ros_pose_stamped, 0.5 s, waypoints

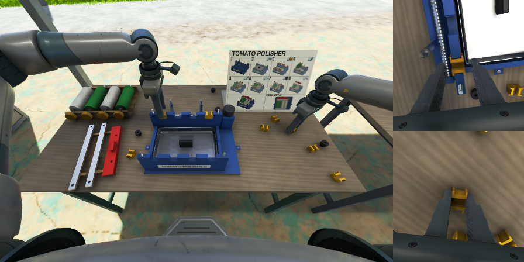R 571 -466 15, -1 0 -100, -50 86 0, 22. L 580 149 128, 0 0 -100, -100 -1 0, 42. Base. Head 0 52. Camera 131 -2 567, 61 0 -79, 0 -100 0
right_pose: {position: {x: 0.5711, y: -0.4660, z: 0.0148}, orientation: {x: 0.260, y: -0.966, z: 0.001, w: 0.003}}
right_gripper: {position: 0.0224}
left_pose: {position: {x: 0.5799, y: 0.1489, z: 0.1277}, orientation: {x: 0.711, y: -0.704, z: 0.001, w: 0.000}}
left_gripper: {position: 0.0424}
base: {forward: 0.0000, left: 0.0000, turn_left: 0.000}
head: {pan: 0.001, tilt: 0.909}

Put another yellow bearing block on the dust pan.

right_pose: {position: {x: 0.5351, y: -0.3809, z: 0.0590}, orientation: {x: 0.346, y: -0.938, z: 0.001, w: 0.000}}
right_gripper: {position: 0.0000}
left_pose: {position: {x: 0.5432, y: 0.1836, z: 0.1607}, orientation: {x: 0.824, y: -0.566, z: 0.002, w: -0.001}}
base: {forward: 0.0000, left: -0.0001, turn_left: 0.000}
head: {pan: 0.003, tilt: 0.909}
